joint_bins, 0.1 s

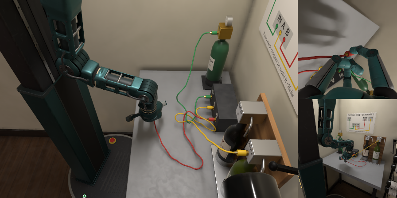R joints -3 -18 100 3 -80 -96, 254 113 837, -7 67 -74, -12 73 67, 23, tips 0 29 105, 14 8 149, -13 7 149. Torso joints 829. Base. Camera 458 -484 1636, -23 61 -76, 95 33 -3

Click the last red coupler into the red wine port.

129 128 138 125 120 141 15 128 128 128 128 128 128 128 128 128 128 128 128 128
